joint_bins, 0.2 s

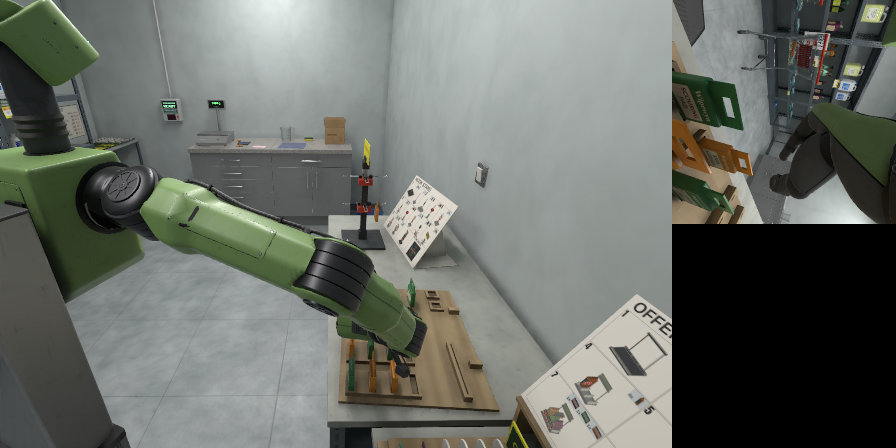R joints -50 82 76 65 -27, 339 -456 993, 83 24 -50, -29 96 -1, 11, tips 15 28 125, 15 65 125, 6 43 74, -10 40 66. Torso joints 830. Base. Camera -318 -638 1579, 86 30 -42, 34 -94 1

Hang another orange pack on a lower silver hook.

128 128 128 128 128 30 128 128 128 128 128 128 128 128 128 128 128 128 113 128 128 128
